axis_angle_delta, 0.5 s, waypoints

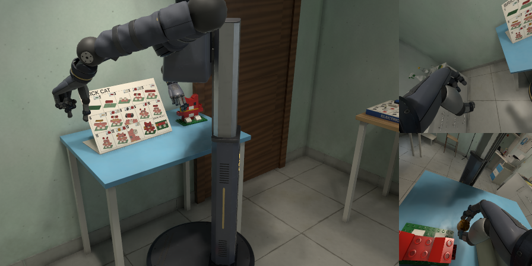R 159 -427 109, -17 -8 -98, -44 90 0, 25, tips 15 26 124, 24 66 125, 6 67 125, -10 43 56, -22 42 51. L 291 449 374, 0 0 -100, -94 34 0, 31, tips 15 -15 124, 15 -78 125, 6 -43 74, -10 -40 66, -21 -40 59. Base. Camera -213 1351 722, 14 -91 -39, -99 -15 -1

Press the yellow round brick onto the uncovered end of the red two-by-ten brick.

right position: 3.5 -4.5 -0.2; rotation: -0.02 0.04 1.00 15.1; gripper: 1.1; thumb: 0.1 1.1 -0.3; index: -0.1 -0.6 -0.2; middle: 0.0 -0.4 -0.1; ring: 0.0 0.0 0.0; little: 0.1 -0.1 0.1
left position: 0.0 0.0 0.0; gripper: 3.1; thumb: 0.0 0.0 0.0; index: 0.0 0.0 0.0; middle: 0.0 0.0 0.0; ring: 0.0 0.0 0.0; little: 0.0 0.0 0.0
base: 0.0 0.0 0.0
